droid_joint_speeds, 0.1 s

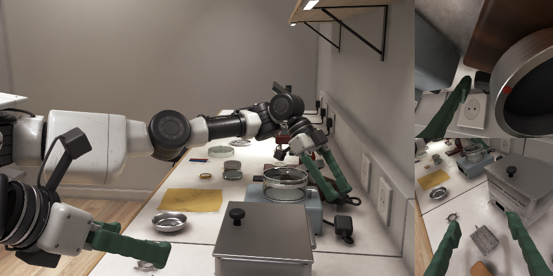R joints 117 30 -47 135 -78 -16 -55, 526 3 147, 41 74 -54, 88 -48 0, 85. L joints 118 26 39 19 -58 -85 -15, 864 506 49, 50 -41 -76, 62 78 -2, 45. Torso joints 270. Camera 716 -479 410, -17 96 -23, 99 17 -2

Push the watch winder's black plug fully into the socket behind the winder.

[0.00, 0.00, 0.00, 0.00, 0.00, 0.00, 0.00, 0.31, -0.04, -0.01, 0.00, 0.01, -0.01, 0.03, 0.00, 0.63, 0.000]
